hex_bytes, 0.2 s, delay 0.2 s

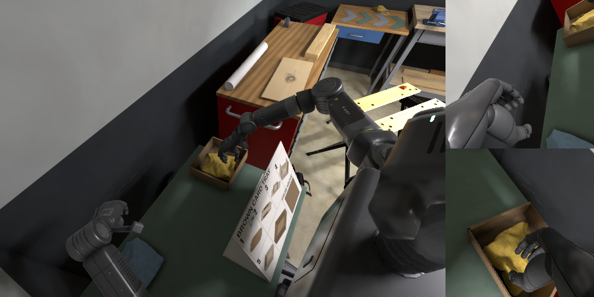R 18 802 610, 17 98 -9, -98 17 5, 31, tips 15 24 124, 21 70 126, 4 70 125, -13 70 122, -27 72 109. L -355 700 282, -11 99 8, 20 10 -98, 39, tips 15 -20 124, 21 -74 126, 4 -74 125, -12 -75 122, -27 -77 109. Base. Camera 1689, -2 76 65, 100 2 0

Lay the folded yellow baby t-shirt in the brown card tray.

7629747287387D9952AC88008008008008008008008008008008008008008008008057FC7FF800800800962800800800800800800800800800800800800800800800800800800
